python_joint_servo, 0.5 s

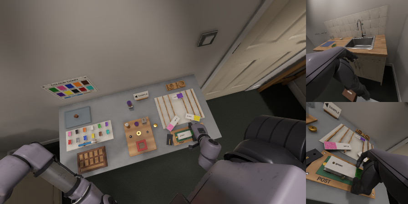R joints -55 -5 110 -46 -32 71, 121 -298 34, -1 2 -100, 76 -65 -2, 17, tips 15 24 109, 23 68 109, 5 44 64, -12 42 57, -28 39 52. L joints 20 -1 105 -47 -100 85, 509 394 335, 40 14 -91, 12 -99 -10, 96, tips 15 12 123, 26 -105 124, 5 -106 125, -16 -106 122, -40 -102 103. Torso joints 730. Base. Camera 200 -40 887, 26 -26 -93, -71 -71 0
right.servo_j([-0.960, -0.089, 1.911, -0.806, -0.556, 1.233])
right.gripper.move(0.017)
right.move_thumb(0.015, 0.024, 0.109)
right.move_index(0.023, 0.068, 0.109)
right.move_middle(0.005, 0.044, 0.064)
right.move_ring(-0.012, 0.042, 0.057)
right.move_little(-0.028, 0.039, 0.052)
left.servo_j([0.346, -0.013, 1.827, -0.813, -1.747, 1.492])
left.gripper.move(0.096)
left.move_thumb(0.015, 0.012, 0.123)
left.move_index(0.026, -0.105, 0.124)
left.move_middle(0.005, -0.106, 0.125)
left.move_ring(-0.016, -0.106, 0.122)
left.move_little(-0.040, -0.102, 0.103)
torso.move(0.730)
base.move(0.000, 0.000, 0.000)

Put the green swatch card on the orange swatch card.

right.servo_j([-0.938, -0.077, 1.853, -0.847, -0.535, 1.292])
right.gripper.move(0.002)
right.move_thumb(0.016, 0.033, 0.105)
right.move_index(0.022, 0.059, 0.106)
right.move_ring(-0.011, 0.041, 0.057)
right.move_little(-0.027, 0.039, 0.053)
